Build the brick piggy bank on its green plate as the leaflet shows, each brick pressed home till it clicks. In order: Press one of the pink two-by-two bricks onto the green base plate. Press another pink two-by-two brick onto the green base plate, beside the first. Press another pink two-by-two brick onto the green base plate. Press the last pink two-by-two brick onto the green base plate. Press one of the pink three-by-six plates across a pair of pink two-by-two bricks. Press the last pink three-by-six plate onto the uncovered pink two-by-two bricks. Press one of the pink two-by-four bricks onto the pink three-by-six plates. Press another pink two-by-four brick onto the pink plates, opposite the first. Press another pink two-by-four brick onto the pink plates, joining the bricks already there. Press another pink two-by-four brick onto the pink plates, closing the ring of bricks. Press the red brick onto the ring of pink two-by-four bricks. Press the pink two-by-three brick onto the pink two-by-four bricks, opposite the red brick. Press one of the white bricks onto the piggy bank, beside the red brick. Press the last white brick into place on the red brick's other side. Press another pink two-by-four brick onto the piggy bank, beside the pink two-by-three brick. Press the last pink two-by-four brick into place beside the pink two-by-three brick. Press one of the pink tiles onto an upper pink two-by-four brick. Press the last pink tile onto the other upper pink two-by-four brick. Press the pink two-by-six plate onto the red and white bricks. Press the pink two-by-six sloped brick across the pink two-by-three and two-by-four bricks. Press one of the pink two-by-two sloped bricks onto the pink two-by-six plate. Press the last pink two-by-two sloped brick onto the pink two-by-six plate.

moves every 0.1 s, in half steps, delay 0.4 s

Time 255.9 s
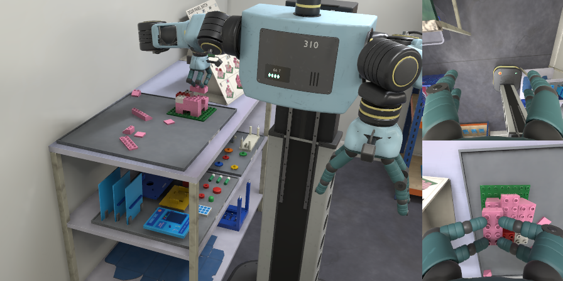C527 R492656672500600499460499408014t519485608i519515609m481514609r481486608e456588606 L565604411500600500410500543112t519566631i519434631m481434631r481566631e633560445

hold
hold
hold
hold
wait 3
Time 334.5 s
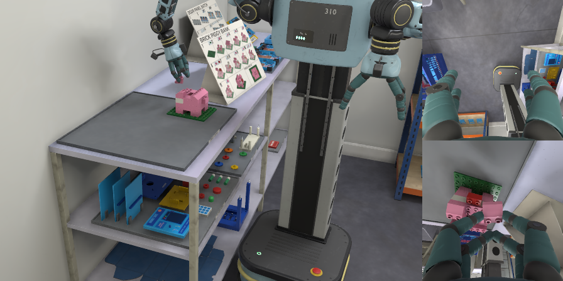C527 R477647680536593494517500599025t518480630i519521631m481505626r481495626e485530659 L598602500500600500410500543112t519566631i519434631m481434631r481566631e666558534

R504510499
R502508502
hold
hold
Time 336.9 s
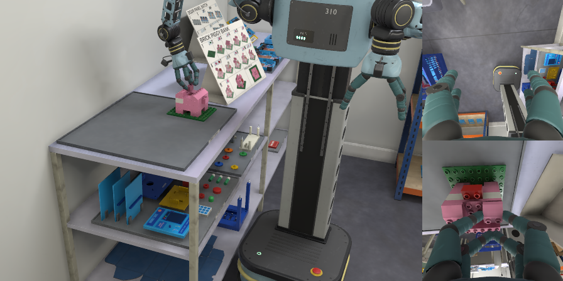C527 R484653674540591487541495591025t519480630i519521631m481505626r481495626e482533660 L598602500500600500410500543112t519566631i519434631m481434631r481566631e666558534

hold
hold
R502506502500500498500t500511496i500480493m500490495r500510495
R502498502500500500500t500499500i500499500m500501500r500501500e500498490
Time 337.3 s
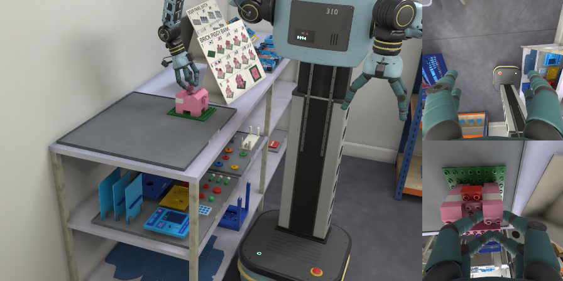C527 R484654674539591488541495591025t519481629i519521631m481505626r481495626e482533660 L599602500500600500410500543112t519566631i519434631m481434631r481566631e666558534

R502498502t500498500i500502500m500502500r500498500
R502496502t500496500i500504500m500504500r500496500
R502486500t500490501i500510500m500516502r500483502
R504470499t500474501i500524499m500531504r500469504
R502446498t500470501i500532499m500542504r500458504
R497430496t500466500i500535499m500542503r500458503
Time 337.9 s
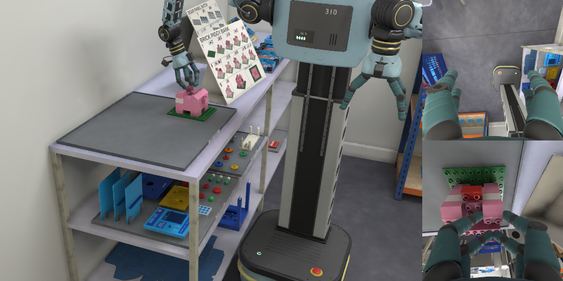C527 R484653675538592488541495591028t518478630i519523631m481507627r481494627e483533659 L598602500500600500410500543112t519566631i519434631m481434631r481566631e666558534

R495434495i500524500m500533501r500466501
R495450495m500521499r500479499
R495464495
R493470495
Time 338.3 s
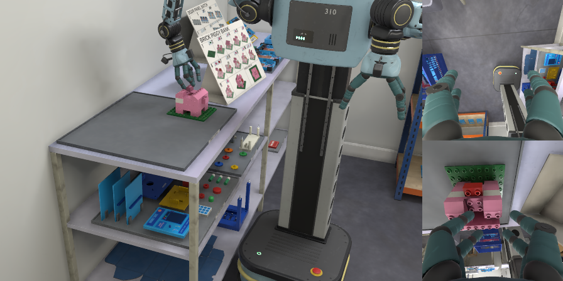C527 R484649674539591488541495591069t518457631i519542631m481532631r481468631e485529658 L598601500500600500410500543112t519566631i519434631m481434631r481566631e666558534

R495472493498500498500e521482507
R495472493e537476555
R498470490497500496500e561476614
R500466490497498496500e585496677
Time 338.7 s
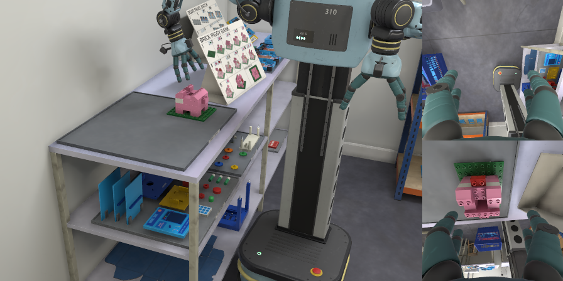C527 R483640673538592488541495591112t518434631i519566631m481565632r481436632e490523654 L598602500500600500410500543112t519566631i519434631m481434631r481566631e666558534

R493470493500500498500e604538716
R478464489503500504500e596576703
R465456481e560570632
R457448471e521540557
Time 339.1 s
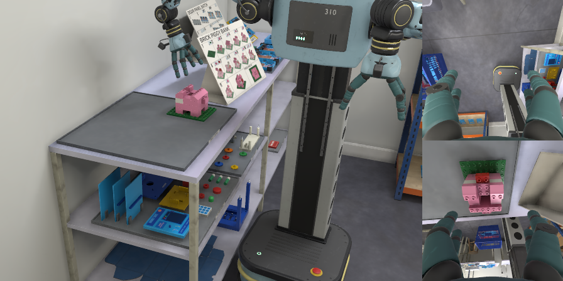C527 R482635671539591487540495591112t518434631i519566631m481566631r481434631e496519661 L598602500500600500410500543112t519566631i519434631m481434631r481566631e666558534

R460450464
R468462465
R478478475
R488490488
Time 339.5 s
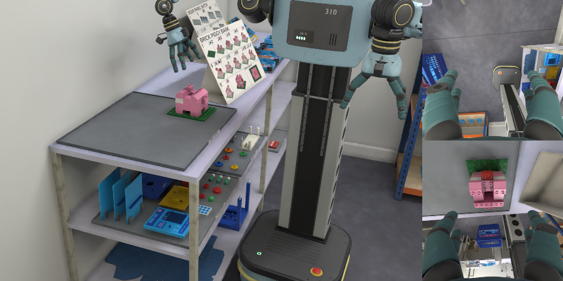C527 R479628669539591487540496591112t518434631i519566631m481566631r481434631e512527694 L598601500500600500410500543112t519566631i519434631m481434631r481566631e665558534

hold
hold
hold
hold
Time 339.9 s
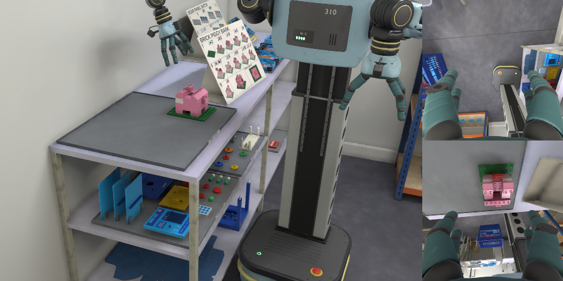C527 R472621663539591488540495591112t518434631i519566631m481566631r481434631e510529695 L598602500500600500410500543112t519566631i519434631m481434631r481566631e665558534

hold
hold
hold
hold
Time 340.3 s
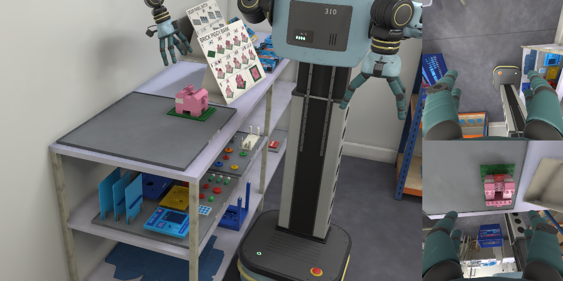C527 R472621663539591488540495591112t518434631i519566631m481566631r481434631e510529694 L598601500500600500410500543112t519566631i519434631m481434631r481566631e665558534

hold
hold
hold
hold
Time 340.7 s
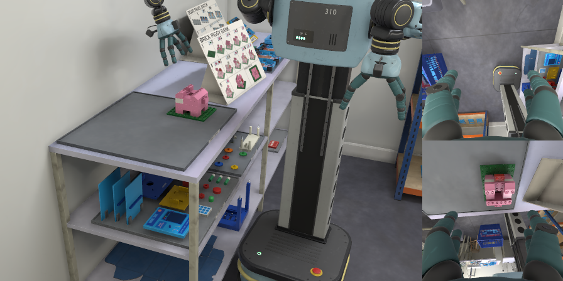C527 R472621663539591488540495591112t518434631i519566631m481566631r481434631e510529694 L598601500500600500410500543112t519566631i519434631m481434631r481566631e665558534

hold
hold
hold
hold
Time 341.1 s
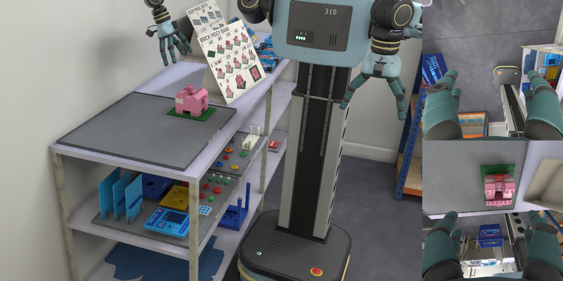C527 R472621663539591488540495591112t518434631i519566631m481566631r481434631e510529694 L598602500500600500410500543112t519566631i519434631m481434631r481566631e665558534

done
